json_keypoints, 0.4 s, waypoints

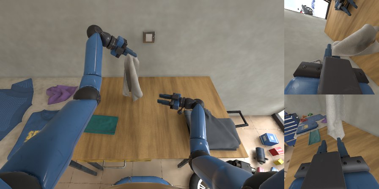R 595 -118 994, 34 92 -17, 94 -35 0, 36. L 728 47 1224, 9 -78 -61, -15 60 -79, 6. Base. Head 0 52. Camera 106 0 1656, 62 0 -78, 0 -100 0
{"right": {"points": [554.0, -228.9, 1014.6, 568.5, -108.2, 994.4, 621.2, -127.6, 994.2]}, "left": {"points": [716.7, 140.8, 1298.0, 725.9, 54.6, 1214.0, 729.8, 38.8, 1234.8]}, "base": [0.0, 0.0, 0.000], "head": [-0.001, 0.902]}

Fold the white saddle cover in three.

{"right": {"points": [565.9, -215.9, 1022.2, 582.0, -95.5, 1001.4, 634.4, -115.6, 1001.4]}, "left": {"points": [706.0, 140.8, 1303.0, 715.4, 53.5, 1220.6, 718.7, 40.0, 1238.3]}, "base": [0.1, -0.5, 0.000], "head": [-0.003, 0.903]}
